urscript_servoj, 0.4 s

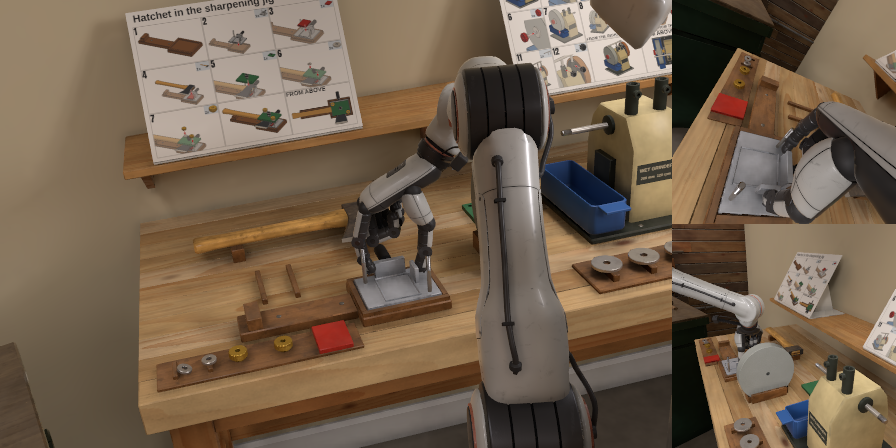R joints 87 26 88 13 88 -123, 227 -533 58, 0 12 -99, 100 -1 0, 43, tips 22 22 176, 22 109 178, 9 64 89, -15 61 79, -31 59 72. Torso joints 356. Base. Camera 142 664 743, 13 -88 -45, -99 -10 -10
servoj([1.5144, 0.4566, 1.5316, 0.2303, 1.5409, -2.1548])
rq_move(174)
set_thumb([0.022, 0.022, 0.176])
set_index([0.022, 0.109, 0.178])
set_middle([0.009, 0.064, 0.089])
set_ring([-0.015, 0.061, 0.079])
set_little([-0.031, 0.059, 0.072])
set_torso([0.356])
set_base([0.000, 0.000, 0.0000])

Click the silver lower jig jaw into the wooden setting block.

servoj([1.5152, 0.4434, 1.5123, 0.2117, 1.5744, -2.1469])
set_thumb([0.021, 0.021, 0.176])
set_index([0.022, 0.110, 0.178])
set_little([-0.030, 0.059, 0.073])
set_torso([0.357])
set_base([0.000, 0.000, 0.0002])
